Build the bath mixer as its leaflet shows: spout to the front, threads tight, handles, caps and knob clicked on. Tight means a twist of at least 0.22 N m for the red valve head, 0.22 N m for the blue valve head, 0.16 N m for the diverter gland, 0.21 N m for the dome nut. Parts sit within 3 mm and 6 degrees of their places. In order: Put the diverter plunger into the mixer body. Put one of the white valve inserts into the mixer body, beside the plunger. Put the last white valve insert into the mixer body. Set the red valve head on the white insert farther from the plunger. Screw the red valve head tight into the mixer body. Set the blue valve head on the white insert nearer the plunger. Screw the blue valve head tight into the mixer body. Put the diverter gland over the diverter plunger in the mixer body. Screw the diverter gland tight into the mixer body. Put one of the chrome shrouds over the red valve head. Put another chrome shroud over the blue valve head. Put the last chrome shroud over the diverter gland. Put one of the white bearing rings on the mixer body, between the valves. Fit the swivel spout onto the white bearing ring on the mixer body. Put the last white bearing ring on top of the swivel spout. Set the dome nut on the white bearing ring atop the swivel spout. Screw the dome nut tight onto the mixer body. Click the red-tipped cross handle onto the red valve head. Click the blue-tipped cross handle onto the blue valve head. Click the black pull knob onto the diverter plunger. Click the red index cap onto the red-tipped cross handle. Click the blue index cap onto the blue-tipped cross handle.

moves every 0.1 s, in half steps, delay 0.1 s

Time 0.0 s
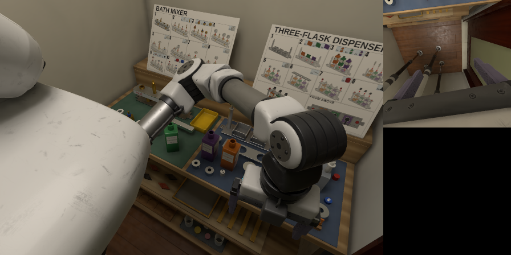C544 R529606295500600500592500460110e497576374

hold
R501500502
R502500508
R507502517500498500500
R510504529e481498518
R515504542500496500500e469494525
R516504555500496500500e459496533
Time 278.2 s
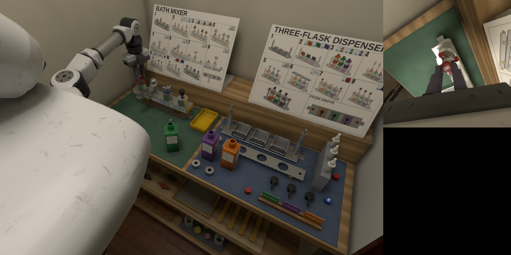C544 R433637477500600500572500570021e400594394

hold
hold
R498500501
R498496501
hold
hold
R500500500500500500500
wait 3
R500500500500500500513
hold
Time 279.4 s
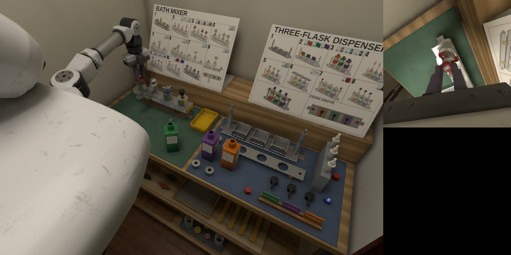C544 R433637477500600499572500570021e400594394

hold
hold
R500492500
R500474500
R507456496
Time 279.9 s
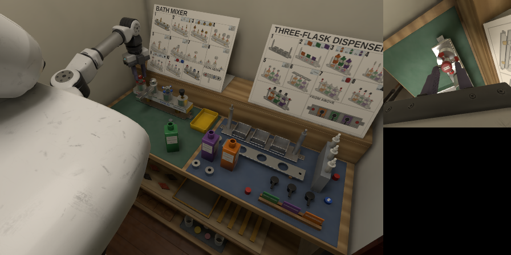C544 R432636477500600499572500570034e401593394

R522446482500502500500
R543450466500504500500
R565472445500506500500
R584492430500508500500
R593500422500510500500
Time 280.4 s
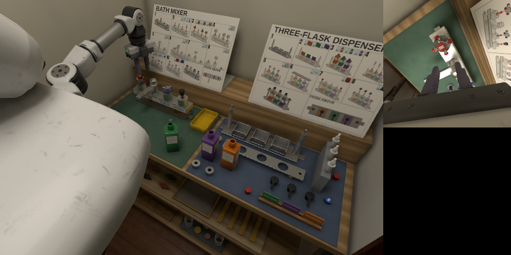C544 R441625470500600500574500568034e400588393

R598500417500512500500
R599500416499510498500
R600502418497510499500
R600502418497510499500
R600500418499510498500
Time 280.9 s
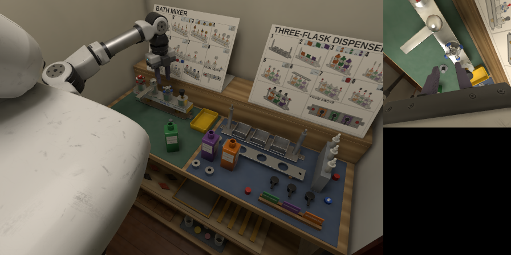C544 R469625447500600500580500560034e401587393

R599500419499510498500
R600500418497512499500
R600502418498512501500
R598500417500510500500
R598500417499510498500
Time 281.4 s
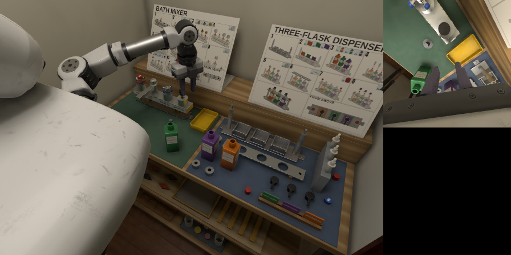C544 R496625426500600500586500551034e414584397

R599500419499510498500
R599502419500510500500
R599500419500510500500
R599500419499510498500
R599500419499510498500
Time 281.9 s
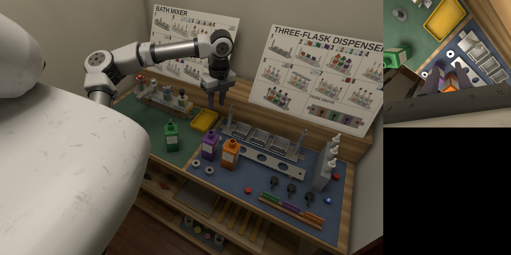C544 R522625404500600500590500543034e436581400

R599500419500510500500
R599500419500510500500
R597500420499512498500
R597498420499512498500
R599498419500510500500
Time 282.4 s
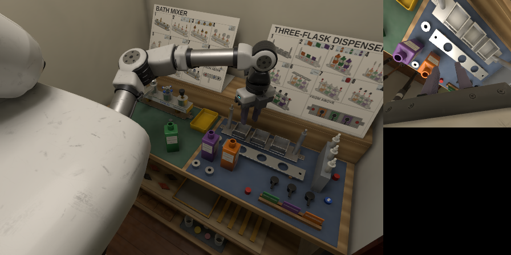C544 R548625383500600500594500534034e463580396

R599500419502510499500
R599500419501510497500
R599500419499510498500
R599500419499510498500
R599504419502510499500
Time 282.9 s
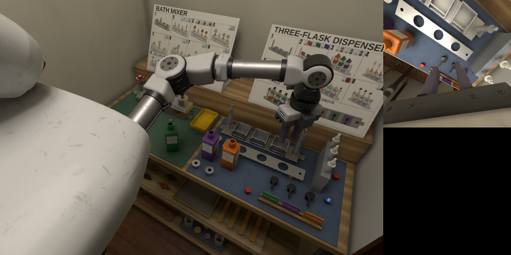C544 R574625362500600499597500526034e491581382

R599512419502510499500
R598528422501510497500
R592556428499510498500
R579580437499510498500
R557592455
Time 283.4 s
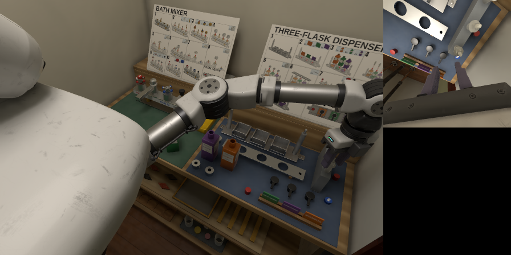C544 R599633341499600499599501517034e514589359

R534584475501504497500
R516562491
R504538500
hold
R499504503
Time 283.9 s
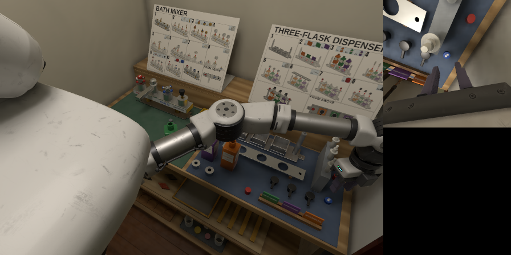C544 R606650336500600500599500514034e517596356

hold
hold
R500510500
R500524500
R500546500
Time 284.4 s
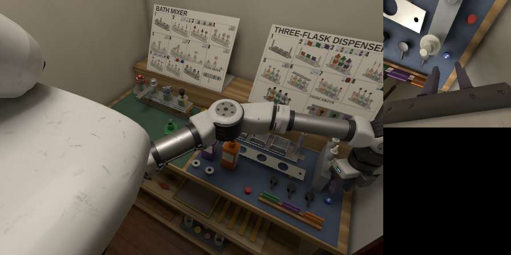C544 R605651336501600500599500514034e517597356

R502560499
R502566499501500502500
R500562500
R500544500
R500524500
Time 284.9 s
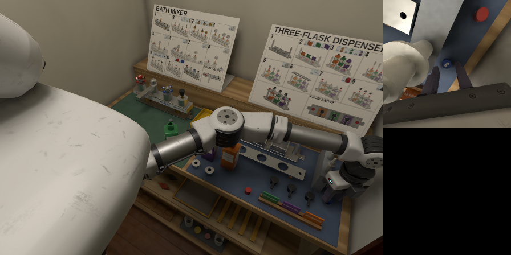C544 R606666336500600500599500514034e518605357

R500510500
hold
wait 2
R500500500500500500477
hold
hold
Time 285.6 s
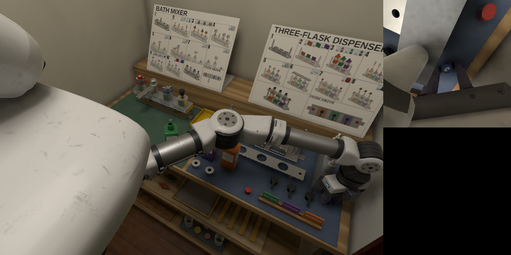C544 R606668336500600500599500514034e518605357

hold
hold
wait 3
R500486500
R500468500
R500438500
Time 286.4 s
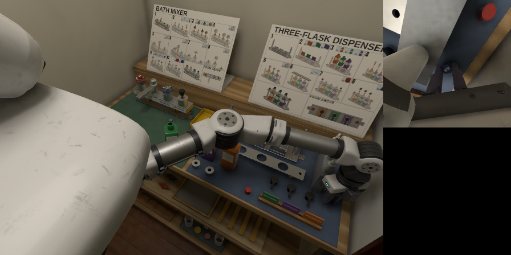C544 R606667336500600500599500514021e518604357

R500412500
R495388503
R487376510500498500500
R470380527
R447398545500496500500
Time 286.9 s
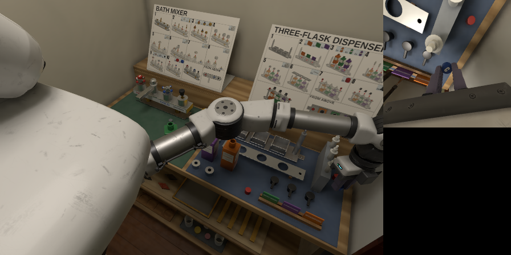C544 R604640337500600500599500515021e515590358

R428428563500494500500
R414456576499492503500
R407480582499492503500
R406494581499492503500
R406502581498492501500
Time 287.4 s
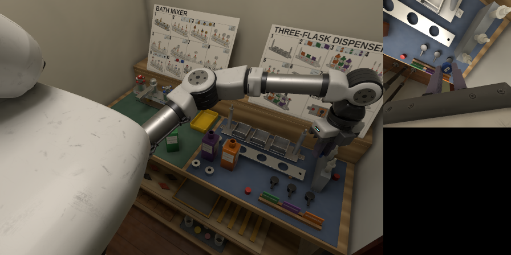C544 R583626355501600501598499521021e494582379

R406504581498492501500
R405502583499492503500
R405502583499492503500
R407502582500492500500
R407502582500492500500
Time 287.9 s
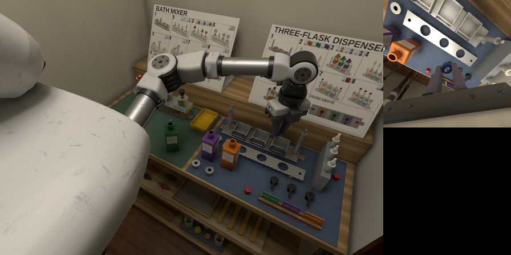C544 R558626377500600500596500528021e468581394

R407502582499492503500
R408500580499492503500
R408500580500492500500
R407500582500492500500
R407502582500492500500
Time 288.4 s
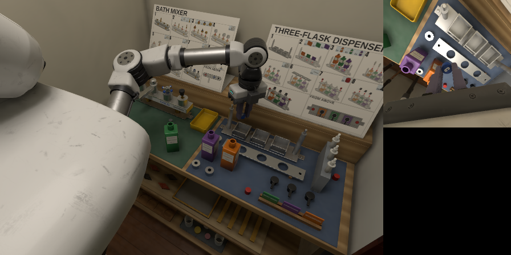C544 R534626398501600500594499535021e442582400

R409502581501492502500
R409500581501492502500
R409498581500492500500
R407500582500492500500
R407500582501492502500
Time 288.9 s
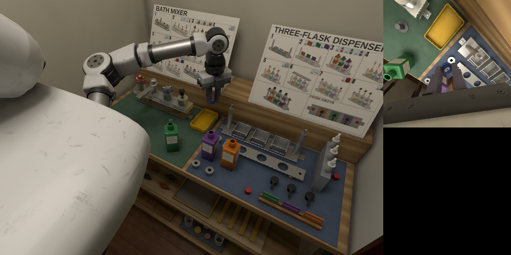C544 R509626420501600500591499541021e421585399

R409500581501490502500
R409500581500490500500
R407500582500492500500
R409500581501492502500
R411500578501492502500
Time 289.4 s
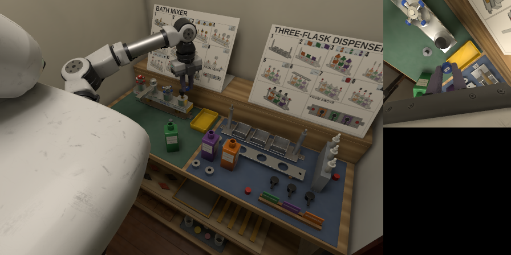C544 R484626441501600500587500549021e408587396

R417502572501494502500
R432516558500494500500
R453530542
R476536523
R493530509
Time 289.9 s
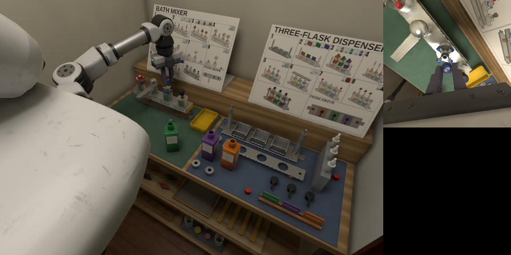C544 R467630456500600499585500553021e403591395

R498518501
R500506500
hold
hold
R500502500
R500508500
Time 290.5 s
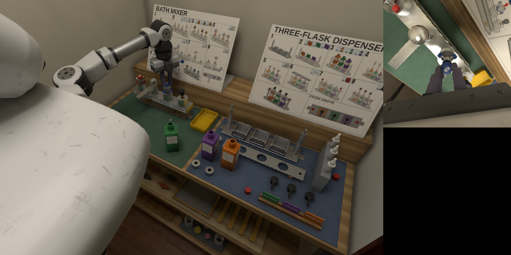C544 R466633457500600500585500553021e403592395

R498512501502500499500
R500512500
R500510500
R500512500
R500512500
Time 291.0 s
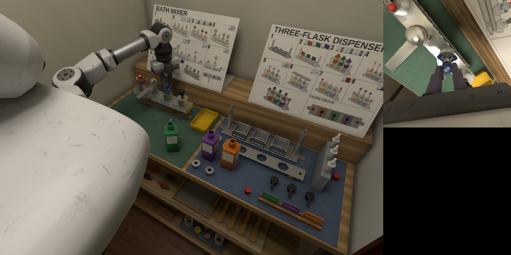C544 R466636457500600501585499553021e402593395

R500512500
R500518500
R501502502500500500500
R500500500498500501500
hold
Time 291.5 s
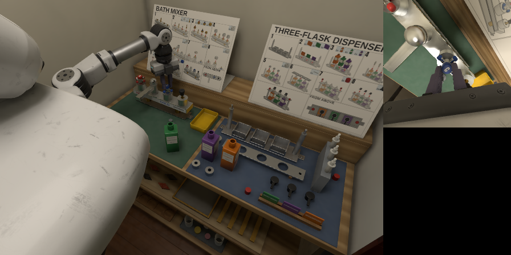C544 R466637457501600501585499553021e402593395

hold
hold
hold
R500498500
R500496500
hold
hold
R500500500
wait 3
R500500500500500500513
hold
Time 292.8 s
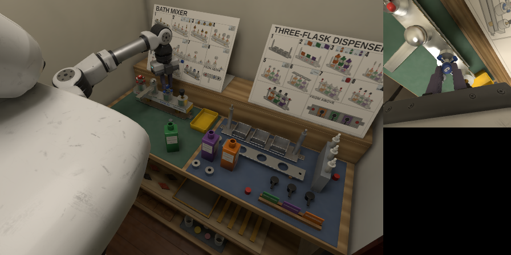C544 R466636457501600501585499553021e402593395

hold
hold
hold
hold
R500494500500500500523
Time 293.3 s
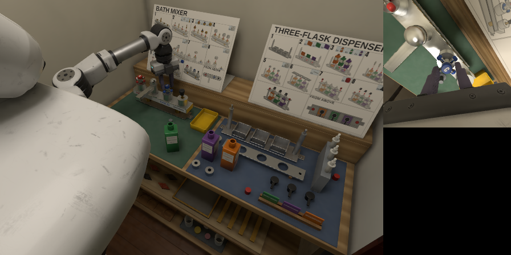C544 R466636457501600501585499553034e402593395

R499478498498500501500
R493456495498504501538
R478428490500514500500
R454404481500526500539
R428388468500542500500
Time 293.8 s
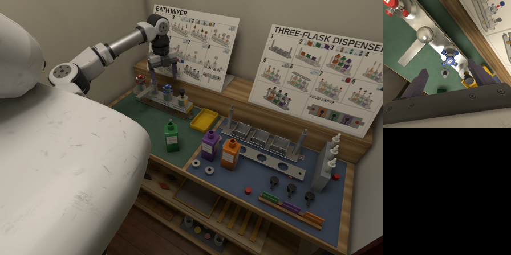C544 R463625455501600500588499547092e402589394

R411390459501552502500e446450451
R409412459501554502500e443446443
R420444463498548501500e450464450
R444480472498536501500
R468502484498520501500
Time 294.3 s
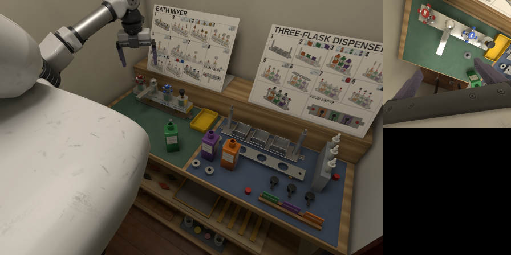C544 R441603445500600501600500503110e387577380

R487506494500508500500
hold
hold
hold
hold
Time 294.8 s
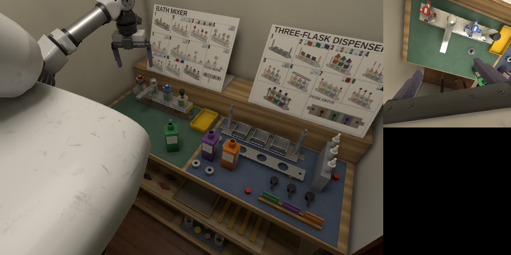C544 R439604444500600501600500499110e385578380

hold
hold
hold
hold
hold
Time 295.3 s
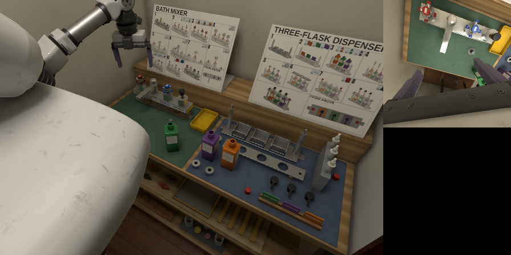C544 R439604444500600501600500499110e385578380

done
